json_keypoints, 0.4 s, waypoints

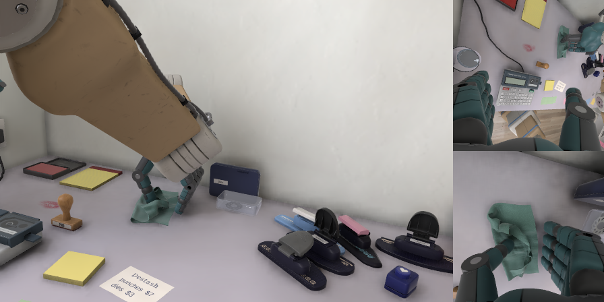R 556 -549 29, -1 -4 -100, -56 -83 4, 61, tips 0 -45 180, 43 42 184, 14 42 184, -14 42 184, -43 42 184. L 598 -119 270, -15 -40 -90, -40 -81 42, 156, tips 0 97 180, 43 -93 183, 14 -93 183, -14 -93 183, -43 -93 183. Camera -293 -282 426, 86 -43 -29, -43 -90 7
{"right": {"points": [556.8, -544.5, 149.2, 578.4, -515.6, 27.8, 533.2, -582.6, 30.7], "thumb": [0.0, -44.7, 180.2], "index": [42.7, 41.9, 183.6], "middle": [14.2, 41.9, 183.6], "ring": [-14.2, 41.9, 183.6], "little": [-42.7, 41.9, 183.6]}, "left": {"points": [615.8, -71.1, 378.9, 562.4, -190.6, 307.8, 633.6, -47.6, 233.0], "thumb": [0.0, 96.6, 180.2], "index": [42.7, -93.4, 183.4], "middle": [14.2, -93.4, 183.4], "ring": [-14.2, -93.4, 183.4], "little": [-42.7, -93.4, 183.4]}}

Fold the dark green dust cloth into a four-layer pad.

{"right": {"points": [552.8, -548.9, 147.2, 579.4, -512.3, 25.4, 523.7, -594.7, 29.1], "thumb": [0.0, -59.7, 179.2], "index": [42.7, 45.7, 183.3], "middle": [14.2, 45.7, 183.3], "ring": [-14.2, 46.0, 183.0], "little": [-42.7, 45.7, 183.3]}, "left": {"points": [615.9, -70.7, 378.6, 562.9, -190.4, 307.5, 634.0, -47.4, 232.6]}}
